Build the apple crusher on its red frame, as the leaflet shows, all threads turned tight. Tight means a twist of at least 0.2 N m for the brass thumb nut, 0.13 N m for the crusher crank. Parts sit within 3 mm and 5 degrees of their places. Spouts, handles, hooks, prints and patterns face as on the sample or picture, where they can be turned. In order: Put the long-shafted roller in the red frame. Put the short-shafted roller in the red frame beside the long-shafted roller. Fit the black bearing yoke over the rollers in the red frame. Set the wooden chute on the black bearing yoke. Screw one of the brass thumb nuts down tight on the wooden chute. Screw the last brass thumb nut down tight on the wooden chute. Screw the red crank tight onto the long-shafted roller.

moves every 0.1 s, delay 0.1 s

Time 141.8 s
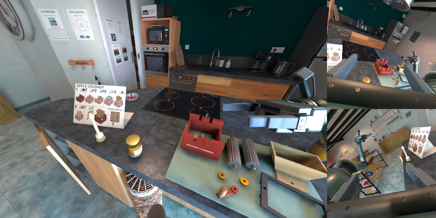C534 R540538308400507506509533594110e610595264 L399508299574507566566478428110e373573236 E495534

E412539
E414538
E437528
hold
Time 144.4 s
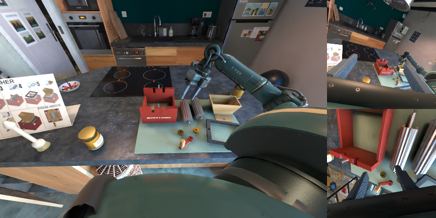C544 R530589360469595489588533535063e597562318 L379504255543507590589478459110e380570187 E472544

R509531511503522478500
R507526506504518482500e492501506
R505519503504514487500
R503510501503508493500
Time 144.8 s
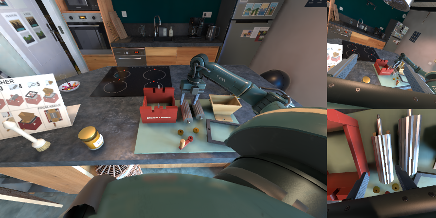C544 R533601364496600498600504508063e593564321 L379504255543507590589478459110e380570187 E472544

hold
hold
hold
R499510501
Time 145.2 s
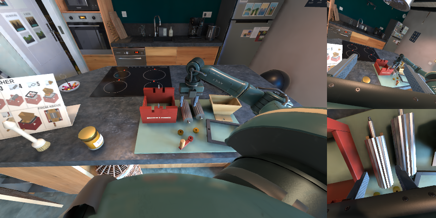C544 R534603364500600499600500503063e593564321 L379504255543507590589478459110e380570187 E472544

R499521502
R499528501
R500528500
R500524500
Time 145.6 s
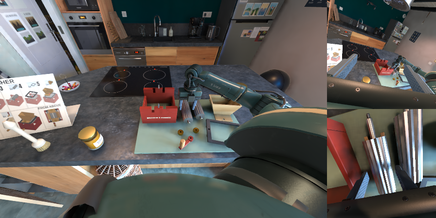C544 R533613365500600499600500503063e593567320 L379504255543507590589478459110e380570187 E472544

R500517500
R500509500
hold
hold
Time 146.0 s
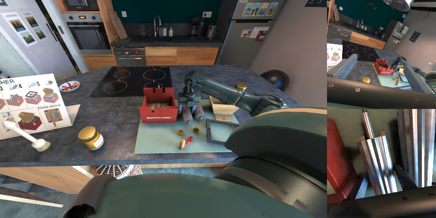C544 R533618365500600499600500503063e593569319 L379504255543507590589478459110e380570187 E472544

R500500500500500500478
hold
hold
hold
hold
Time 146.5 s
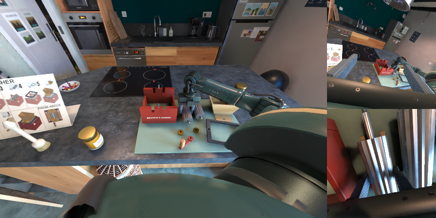C544 R533618365500600499600500503052e593569319 L379504255543507590589478459110e380570187 E472544

hold
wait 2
R500487500
R500473500500498501500
R499460500500490501500
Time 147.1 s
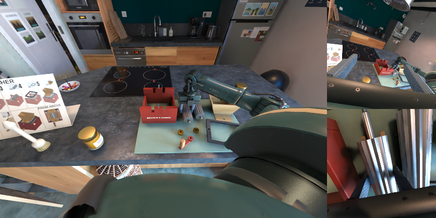C544 R533613365499600499600501504052e593567320 L379504255543507590589478459110e380570187 E472544

R498453500500481502500
R493450501500474502500e496482510
R487449502501470503500e493475514
R478451503501468503500e486472518
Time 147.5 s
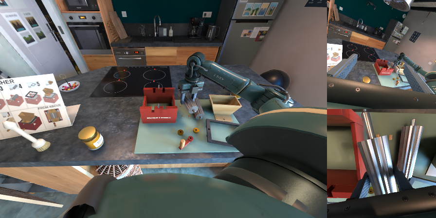C544 R530592365496600499592504539052e591559324 L379504255543507590589478459110e380570187 E472544

R471455504501469503500e479472520
R465456505502469503500e475470520
R464458505502470503500e474467518
R464457505502469503500e472466516
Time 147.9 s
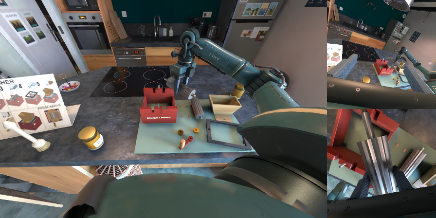C544 R516574367493600499564506577052e581546332 L379504255543507590589478459110e380570187 E472544

R465458505503469504500e473465512 Le500500499
R466461505504469504500e476464508
R469467504504469503500e477467505
R472474504504469503500e478472503
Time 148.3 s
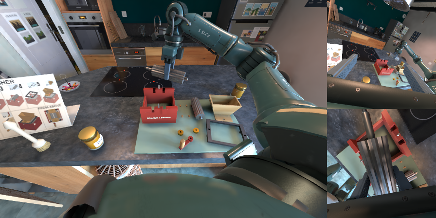C544 R502558369489599499522504598052e570531336 L379505255543507590589478459110e380570187 E472544

R475483503504469503500e481484502
R478489503504469504500
R481495503505468504500
R484503502505469503500
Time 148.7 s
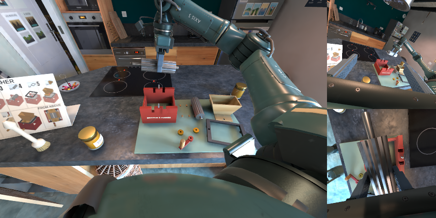C544 R492553370485599499476497597052e563527338 L379504255543507590589478459110e380570187 E472544

R486508502505469503500
R489514501505469503500
R491519501506469503500
R493524500507469503500
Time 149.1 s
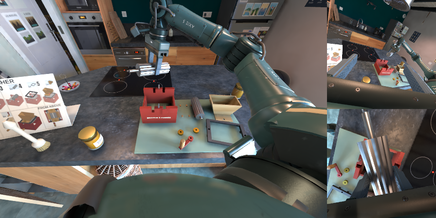C544 R487559371481598499435489575052e560530338 L379504255543507590589478459110e380570187 E472544

R496528500507469503500
R498533500506468503500
R499537500507469503500
R499538500507469503500
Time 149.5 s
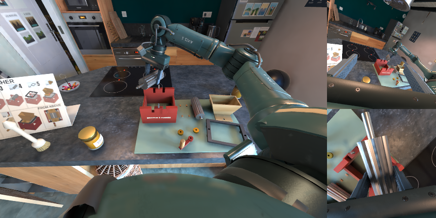C544 R485573371477597499409479537052e563538338 L379504255543507590589478459110e380570187 E472544

R500537500507470503500
R500531500506476502500
R500522499505483502500
R500511499503490501500
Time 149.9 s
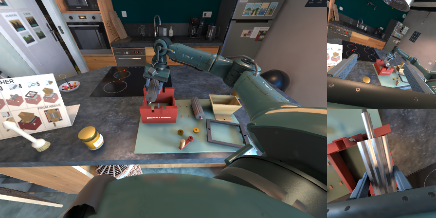C544 R485586371474597498403475503052e566544338 L379504255543507590589478459110e380570187 E472544

hold
hold
R499504500
R499509501501500500500
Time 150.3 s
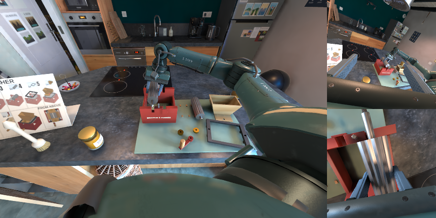C544 R485588371474597499404474497052e566545338 L379504255543507590589478459110e380570187 E472544

R500512501
R500512500
R500513500
R500514499
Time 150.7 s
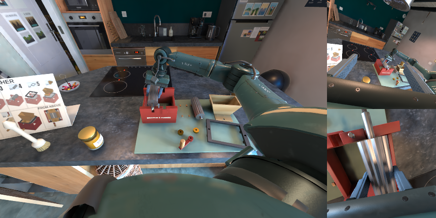C544 R485594371474597500403474497052e567548337 L379504255543507590589478459110e380570187 E472544

R500513500
R500512500
R501511500
R501508500
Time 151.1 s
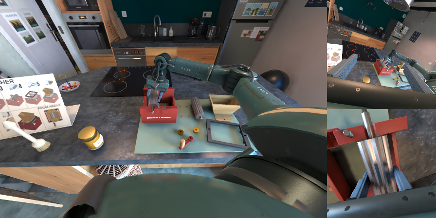C544 R485600371474597499404474497052e567550337 L379504255543507590589478459110e380570187 E472544

R500504500
hold
hold
hold
R500500499500500500510
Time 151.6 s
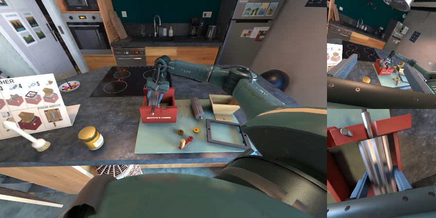C544 R485601371474597500404474497052e567551337 L379504255543507590589478459110e380570187 E472544

hold
hold
hold
hold
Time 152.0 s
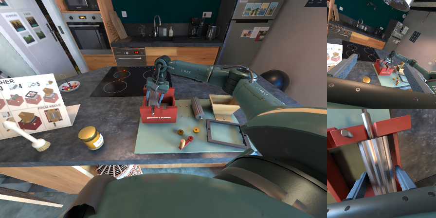C544 R485601371474597500404474497062e567551337 L379504255543507590589478459110e380570187 E472544

hold
R504488501
R507475501500502500500
R507467501499509499500
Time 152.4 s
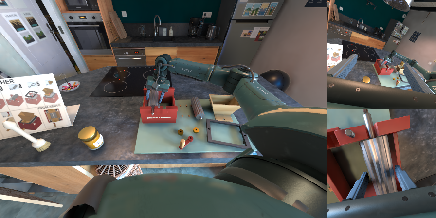C544 R487596371474597500403474498062e568549337 L379504255543507590589478459110e380570187 E472544

R507469500497518499500
R508476500497525499500
R512485500497530498500
R517494499497532499500
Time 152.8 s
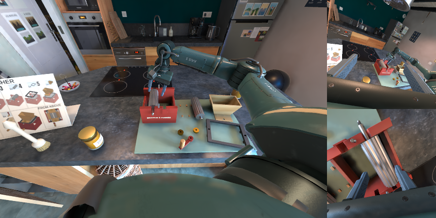C544 R490585371477597505408476532062e571544337 L379504255543507590589478459110e380570187 E472544

R521502498497532500500
R524506498497532500500
R525507497498532500500
R525507497498532501500
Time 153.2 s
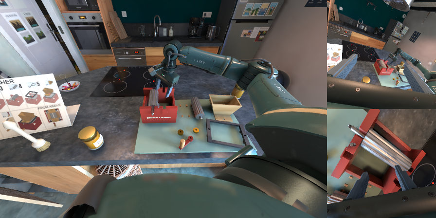C544 R500587370481597512433478571062e579544333 L379504255543507590589478459110e380570187 E472544

R524507497498532502500
R524507498499532502500
R524507498499531503500
R524507497499531503500
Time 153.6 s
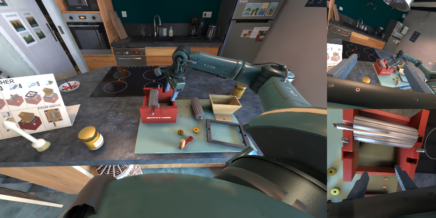C544 R511590369484597518474478594062e588545329 L379504255543507590589478459110e380570187 E472544

R525507497500532504500
R525507497500532504500
R525506498500532505500
R524507498500531505500
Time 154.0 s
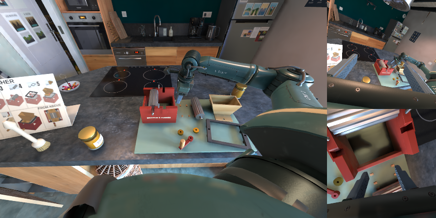C544 R520592368488596524515478596062e595545325 L379504255543507590589478459110e380570187 E472544

R524507497501532506500
R524507497502531506500
R525506497502531507500
R525506498502531508500
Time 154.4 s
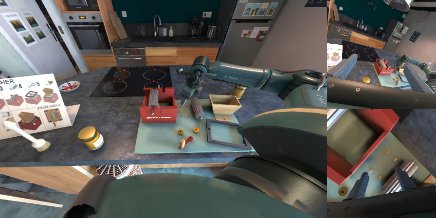C544 R532596367492595531564481575062e604545317 L379504255543507590589478459110e380570187 E472544

R525506498502531508500
R524506497502531508500
R525507497503531509500
R525507497503530510500
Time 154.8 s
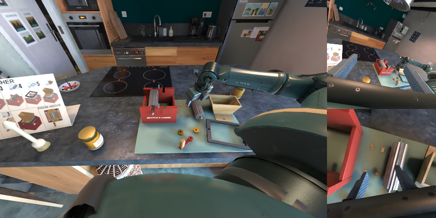C544 R543598366496593538592489537062e611543309 L379504255543507590589478459110e380570187 E472544

R524507498503529510500
R518511501503522507500
R511515504502515505500
R505511504
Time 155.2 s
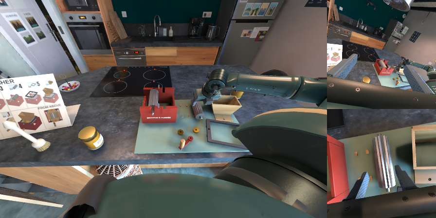C544 R551603367499591542600499505062e615541304 L379504255543507590589478459110e380570187 E472544

R502504502500502501500
hold
hold
R501508504
R501517509
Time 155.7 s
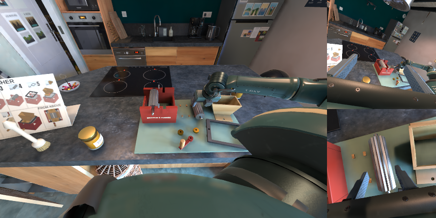C544 R551604367498591542600500503062e614541304 L379504255543507590589478459110e380570187 E472544

R501524512501500499500
R500525512
R500521510500500500500
R500515508
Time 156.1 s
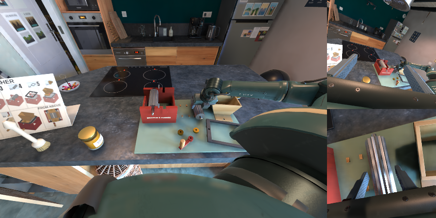C544 R551614372499590543600499503062e612544308 L379504255543507590589478459110e380570187 E472544

R500508504
hold
hold
R500500500500500500479
hold
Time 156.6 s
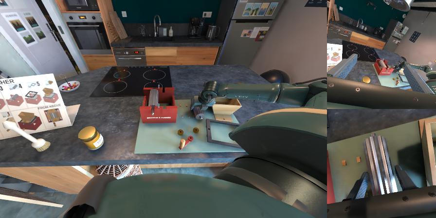C544 R551617374499591542600500503062e611545309 L379504255543507590589478459110e380570187 E472544

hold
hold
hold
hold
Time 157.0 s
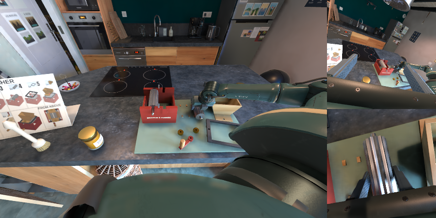C544 R551617374499591542600500503052e611545309 L379504255543507590589478459110e380570187 E472544

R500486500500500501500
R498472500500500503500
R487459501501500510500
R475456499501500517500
